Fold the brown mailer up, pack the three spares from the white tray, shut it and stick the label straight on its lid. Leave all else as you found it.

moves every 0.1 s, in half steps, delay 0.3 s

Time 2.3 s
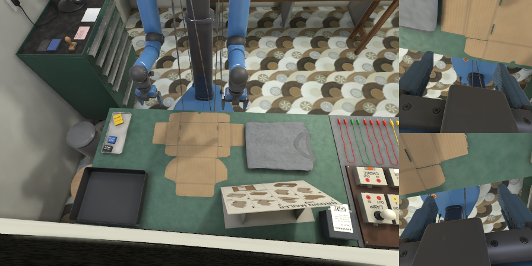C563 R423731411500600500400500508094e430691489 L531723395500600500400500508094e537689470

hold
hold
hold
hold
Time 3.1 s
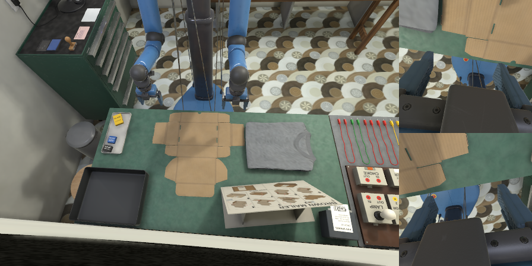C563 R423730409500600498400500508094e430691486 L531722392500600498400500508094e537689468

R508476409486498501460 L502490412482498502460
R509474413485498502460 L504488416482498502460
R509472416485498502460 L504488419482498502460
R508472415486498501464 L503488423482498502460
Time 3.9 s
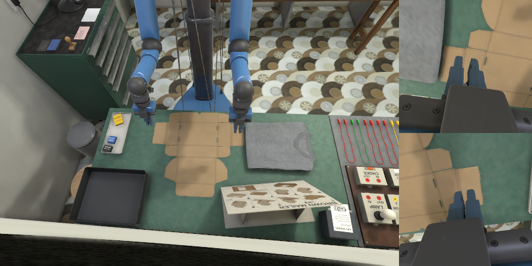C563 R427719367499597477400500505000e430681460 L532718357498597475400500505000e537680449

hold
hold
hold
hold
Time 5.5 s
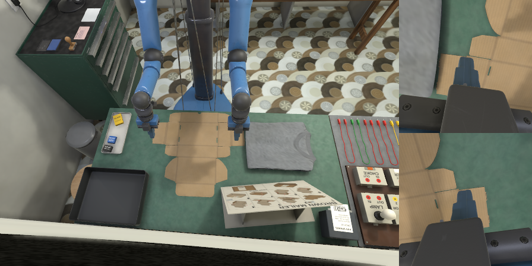C563 R428736363499597474400500505000e430696456 L532736356498597474400500505000e537697450

R500540500e500542503 L500538500e500540500
R499540501e500542503 L500540500e500542500
R500540503e501542501 L500540500e500542500
R501540501e501542501 L500540500e500542500
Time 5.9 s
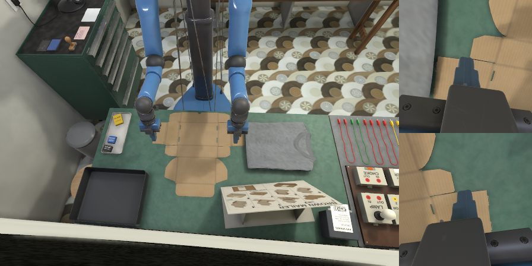C563 R428747363499597474400500505000e430705456 L532747357498597474400500505000e537706450

R500540500e501542501 L500540500e501542501
R500536500e500542500 L500538500e500542500
R500526500e501540499 L500526500e500540500
R500514500e501524499 L500512500e500524500
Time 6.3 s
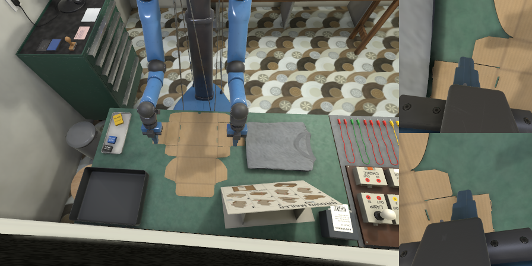C563 R428755363499597474400500505000e430714456 L532755357498597474400500505000e537716450

hold
hold
hold
hold
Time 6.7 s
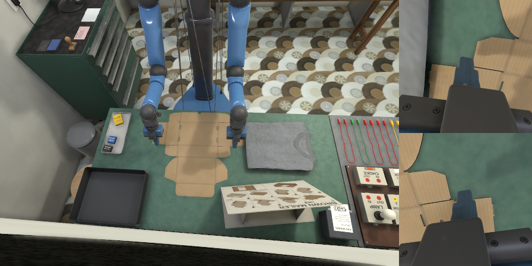C563 R428758363499597474400500505000e430720456 L532758356498597474400500505000e537721449

R500500500 L500502500
R499510499 L500512500
R496530499 L497530497
R494540497499500501500 L497540497
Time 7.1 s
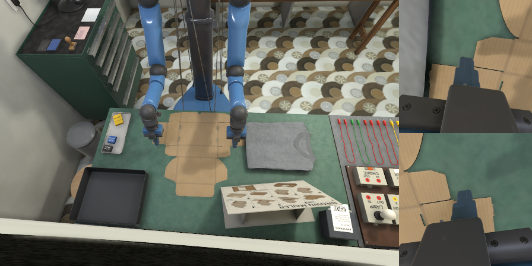C563 R428758363499597474400500505000e430720456 L532759357498597474400500505000e537721449

R494538497 L498538496499502499500
R496532499 L498532496
R499526501 L499526499
R499520501 L499522501
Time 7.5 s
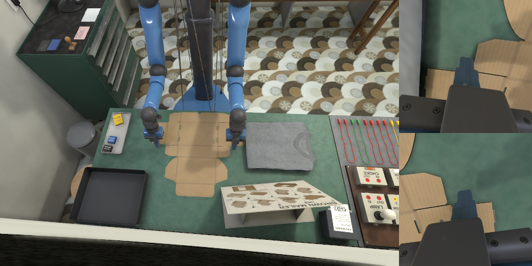C563 R427766362498597474400499505000e430720456 L532766356499597474400500505000e536721450

R499518501 L501518501
R495514517 L492512517
R489510547 L479512543
R483510569503502500500 L468512561503502500500
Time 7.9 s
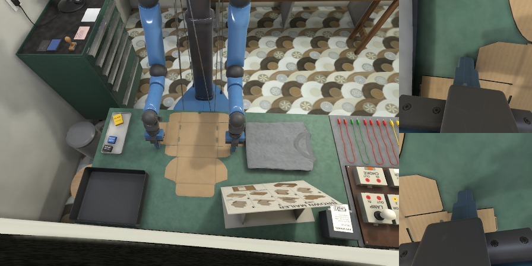C563 R426770362498596474400499505000e430720457 L531770355499596474400500506000e536721450

R479510570 L469512564504504501500
R476510565506502500500 L471512561504504501500
R475510559506504500500 L473512556
R481510547 L478512542
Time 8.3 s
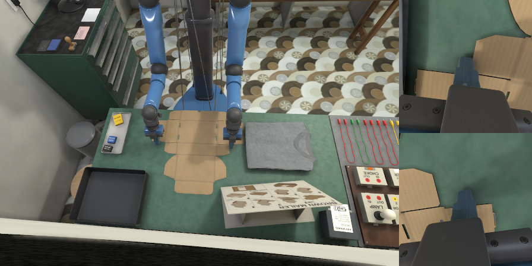C563 R423770373498596472400500506000e429726467 L527770365499596472400501507000e535726459

R488510527 L487512526
hold
hold
hold
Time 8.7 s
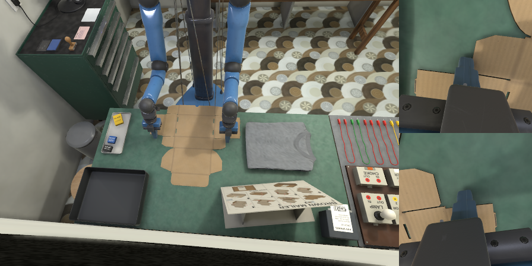C563 R421770380498596472400500508000e428728474 L524770370499596472400501507000e535728465

R484506499 L503508500504502501540
R476500491 L509502490504502501540
R478476488 L511480488503500500540
R493450490500500497500 L504454496501500499540
R505442488499502480500 L488446519497500500540
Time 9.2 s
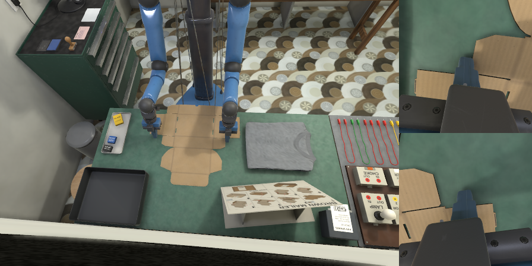C563 R419770380498596473400501508000e428728473 L524770370498596473400500508000e535728463

R509446484498504460500 L473454544494500500540
R509458481498504449500 L462474565492500500540
R509470478498506443500 L451490577489500500540
R510480474496506442500 L448500583489500500540
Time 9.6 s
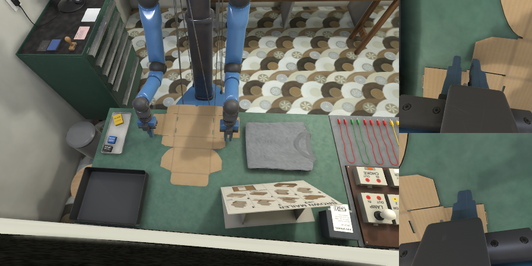C563 R418761377508596473401511509000e424726468 L523762372498596472400500508030e534728465

R510484474495506441500 L448502583490500502528
R512484475496506439500 L449504581489500503500
R512484475498506441500 L449504581487500502500
R512486475496506442500 L449502581489500500500
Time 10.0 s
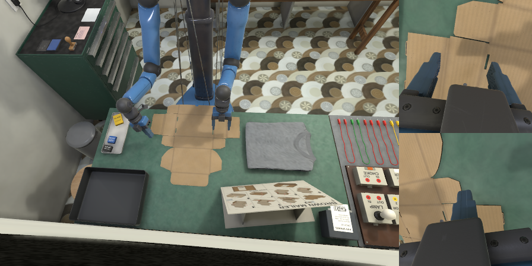C563 R421754371550581470418556512000e417722463 L511759391498593464400501508094e535732484

R510488474496506442500 L449500581490502502500
R510488474496506442500 L449502581490502502500
R510488477496506445500 L449502581489500503500
R505492486497504465500 L449502581489500503500
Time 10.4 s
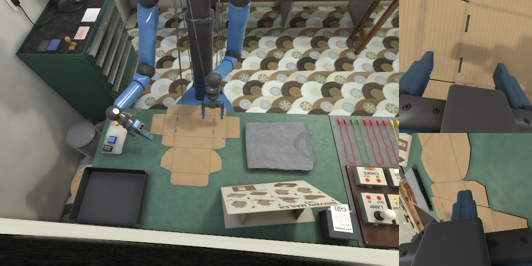C563 R423752366576555466446583514000e410718458 L502760406497590456400501508094e541733499

L454502577490500502500
L472502548494500500500
L491502516
hold
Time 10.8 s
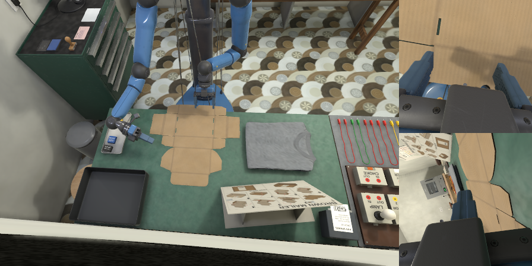C563 R424750362589527463476596513000e406714453 L490760424496586448400500508094e551732505

hold
hold
hold
L501516496
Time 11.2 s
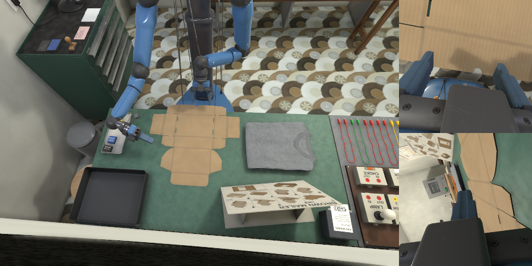C563 R424750362589528463476596513000e407714453 L488760428496585447400500508094e552732505

L501532490
L501536490
L501530493500502500500
L501524496
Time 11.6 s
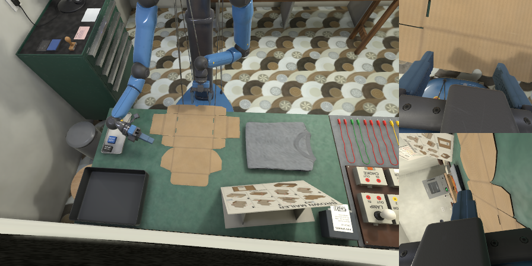C563 R424750362589528463476596513000e407714453 L488763427496585447400500508094e552732505

L501518499
L500516500
L500516500
L500516500
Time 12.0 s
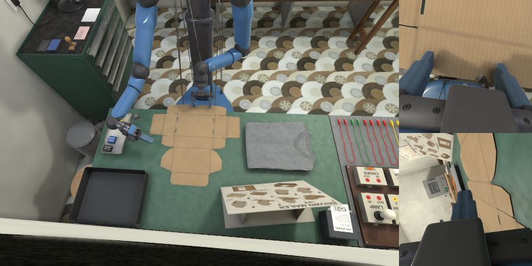C563 R424750362589528463476596513000e407714453 L488769426495585447400500509094e553731506

L501518501
L501512501
hold
hold
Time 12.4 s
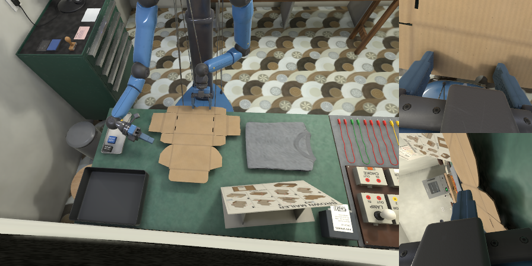C563 R424750362589528463476596513000e407714453 L488771426496585447400500509094e553731506

hold
hold
R528512490
R553524481
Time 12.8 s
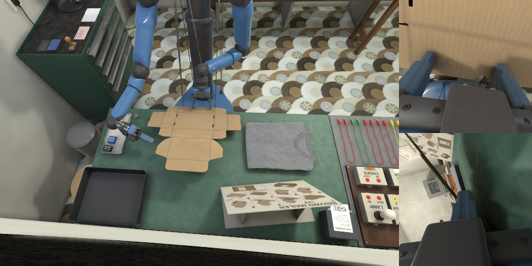C563 R424750362589528463476596513000e407714453 L488772426496585447400500509094e553731506

R560526479
R556522478
R552520480
R546516480
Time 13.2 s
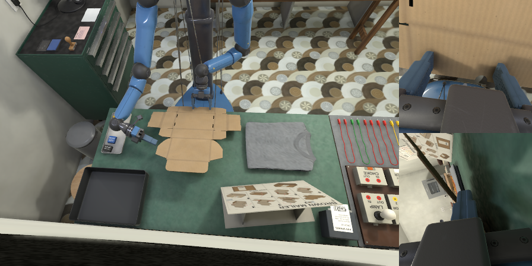C563 R432753359589528463476596513000e410714451 L488772426496585447400500509094e553731506

R545514481
R542512481 L500502500
R526508489 L500492500
L501478499
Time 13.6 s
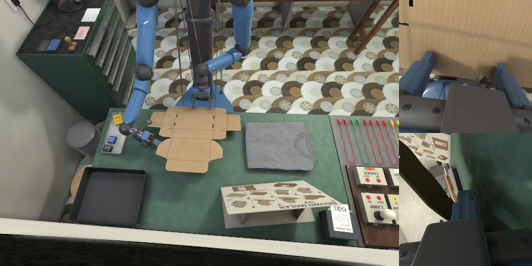C563 R444757355589528463476596513000e414712447 L488772426496585447400500509094e553731506

L500468494496500502500
L495464490493500502500
L489458476485500502500
R500500500 L487458461473500502500
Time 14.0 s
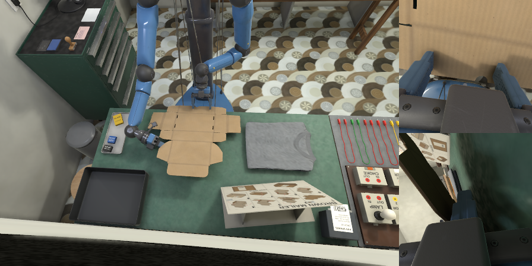C563 R448758353589528463476596513000e415711446 L488769426495585447400500509094e553731506

L484466453468500503500
L482478451465502503500
L482494451463506504500
L484508455466508504500
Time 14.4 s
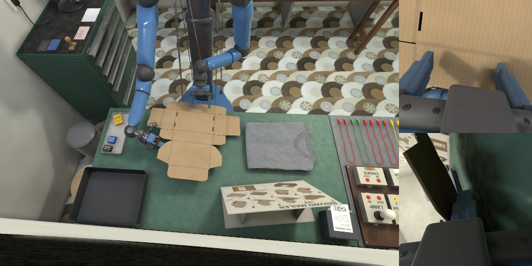C563 R448759353589528463476596513000e415711446 L486760418494574433400500509094e552732505

L486520465472510504500
L489526474478510504500
L494530483483506504500
L495530490490504502500
